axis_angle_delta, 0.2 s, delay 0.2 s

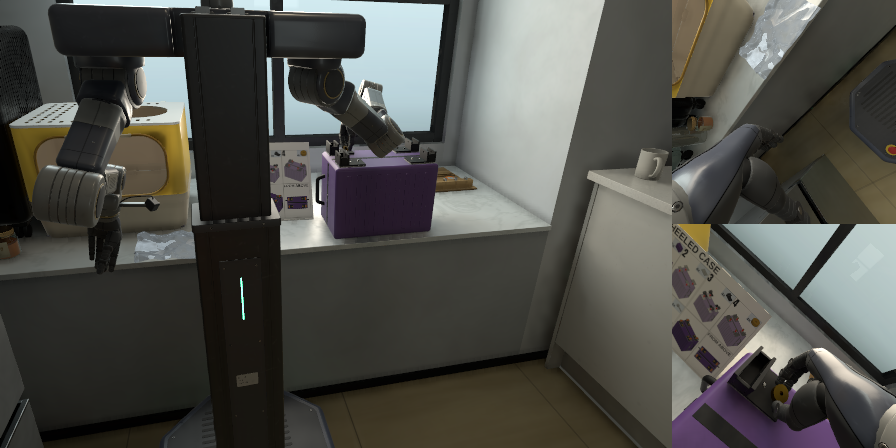R 597 -456 963, 0 3 -100, 99 12 0, 19, tips 14 30 124, 24 64 125, 6 64 125, -10 40 64, -21 39 57. L 127 305 812, -44 26 -86, -90 -4 44, 96, tips 15 12 123, 21 -106 124, 4 -106 125, -13 -107 122, -28 -104 102. Base. Camera -968 47 1392, 87 -26 -41, -27 -96 3

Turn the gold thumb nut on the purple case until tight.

right position: 0.1 0.1 -0.1; rotation: -0.01 -0.01 -1.00 32.1; gripper: 0.4; thumb: 0.3 2.1 -0.7; index: -0.1 -1.1 -0.3; middle: -0.1 -1.0 -0.4; ring: 0.0 0.0 -0.4; little: 0.0 0.0 -0.3
left position: 0.0 0.0 0.0
base: 0.0 0.0 0.0
